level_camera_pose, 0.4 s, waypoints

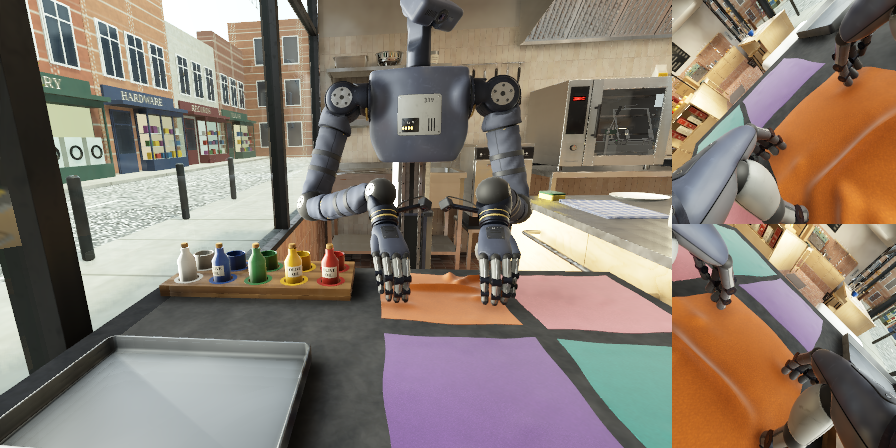R 123 308 691, -1 100 -8, 7 -8 -99, 79, tips 15 -2 124, 21 92 126, 4 92 125, -13 93 122, -28 94 107. L 304 307 669, -1 100 -8, 30 8 95, 78, tips 15 1 124, 21 -92 125, 4 -92 125, -12 -92 122, -27 -91 109. Base. Camera 325, -1 23 97, 100 2 0
R531577423499600492507492401079t500500500i500500500m500500500r500500500l500500500 L576577417499600492530508595078t500500500i500500500m500500500r500500500l500500500 B500500500

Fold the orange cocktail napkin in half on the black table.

R530578421499600492507492401065t500506501 L576577415499600491530509595076t499498500l499497498
